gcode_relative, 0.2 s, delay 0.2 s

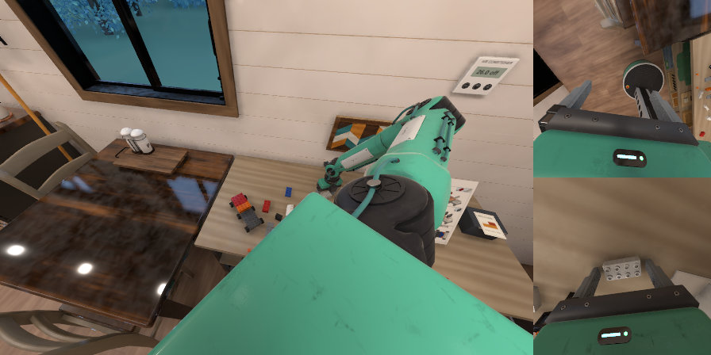R 273 -680 19, -1 -1 -100, -51 -86 1, 84. L 392 372 501, 0 0 -100, 0 -100 0, 110. Base. Head -46 49. Camera 108 -58 798, 46 -47 -75, -72 -70 0

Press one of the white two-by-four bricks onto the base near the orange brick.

T1 G91 G1 X-0.5 Y-0.1 Z0.4 A-0.3 B-0.3 C0.0 S49.4
